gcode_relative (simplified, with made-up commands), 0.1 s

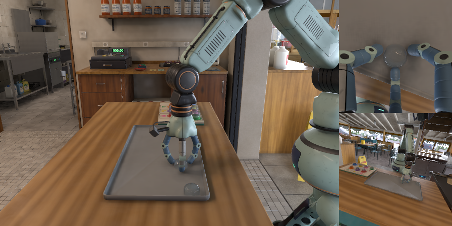R 406 329 19, 0 1 -100, 38 -92 -1, 46, tips 0 -31 146, 27 16 146, -27 15 146. Base. Camera 177 991 389, 36 -89 -30, -93 -37 -1

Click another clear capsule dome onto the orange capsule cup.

G91 G1 X0.3 Y-0.2 Z-0.1 A0.0 B0.0 C0.0 S45.5
M100 (thumb) 0.0 2.7 0.0
M100 (index) -2.4 -1.2 0.0
M100 (middle) 2.4 -1.6 0.0
